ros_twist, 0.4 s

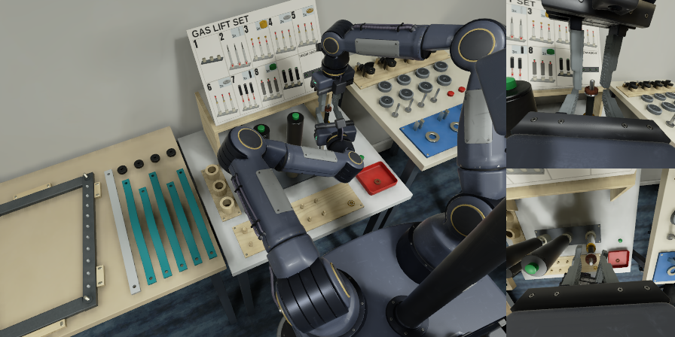R 549 -128 297, 0 0 -100, 0 -100 0, 35. L 555 -130 263, 96 -29 -5, -29 -96 0, 45. Base. Camera -94 349 1051, 56 -19 -81, -39 -92 -5

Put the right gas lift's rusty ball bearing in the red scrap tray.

right_twist: {linear: {x: 0.001, y: -0.001, z: -0.018}, angular: {x: 0.00, y: 0.00, z: 0.00}}
right_gripper: {position: 0.035}
left_twist: {linear: {x: 0.000, y: 0.000, z: 0.000}, angular: {x: 0.00, y: 0.00, z: 0.00}}
left_gripper: {position: 0.045}
cmd_vel: {linear: {x: 0.000, y: 0.000}, angular: {z: 0.000}}
